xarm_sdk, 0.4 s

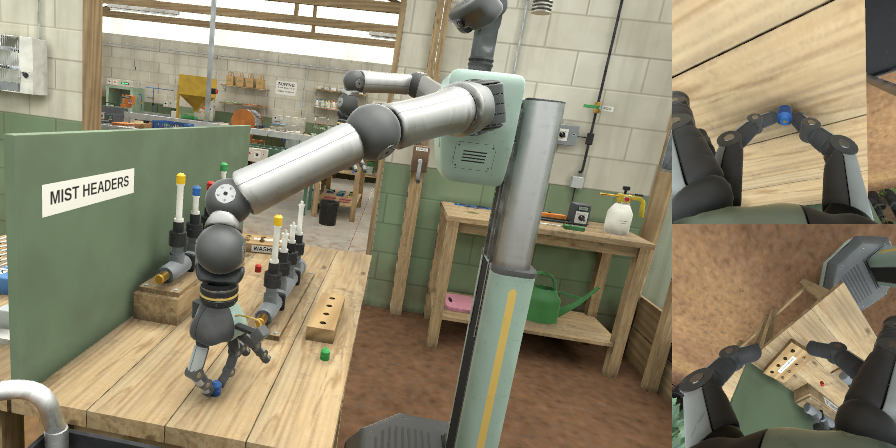R 436 -400 283, 0 0 -100, -78 62 0, 47, tips 0 -33 129, 23 103 129, 0 31 130, -23 103 129. L 480 679 24, -1 -4 -100, 42 91 -4, 13, tips 0 17 144, 23 -100 131, 0 -14 146, -23 -98 134. Base. Camera 238 1387 483, 10 -97 -22, -98 -13 12
right.set_servo_cartesian([435.9, -399.6, 283.3, -179.8, 0.2, -128.5])
right.set_gripper_position(317)
right.move_thumb(0.0, -33.5, 128.9)
right.move_index(23.0, 102.8, 129.0)
right.move_middle(0.0, 31.2, 130.5)
right.move_ring(-23.0, 102.7, 128.9)
left.set_servo_cartesian([479.6, 679.0, 23.7, -177.7, 0.2, 155.0])
left.set_gripper_position(88)
left.move_thumb(0.0, 17.0, 144.5)
left.move_index(23.0, -100.4, 131.0)
left.move_middle(0.0, -13.7, 145.9)
left.move_ring(-23.0, -97.6, 133.6)
base.move(0.0, 0.0, 0.0)

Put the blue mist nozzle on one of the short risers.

right.set_servo_cartesian([435.9, -399.5, 283.3, -179.9, 0.3, -128.5])
right.set_gripper_position(316)
right.move_thumb(0.0, -33.4, 128.9)
right.move_index(23.0, 102.8, 128.9)
right.move_middle(0.0, 31.3, 130.4)
right.move_ring(-23.0, 102.8, 128.8)
left.set_servo_cartesian([478.7, 666.9, 84.9, -177.6, 0.1, 151.6])
left.set_gripper_position(0)
left.move_thumb(0.0, -7.6, 132.3)
left.move_index(23.0, -89.8, 138.8)
left.move_middle(0.0, 20.4, 125.8)
left.move_ring(-23.0, -86.6, 140.3)
base.move(0.0, -0.1, 0.0)
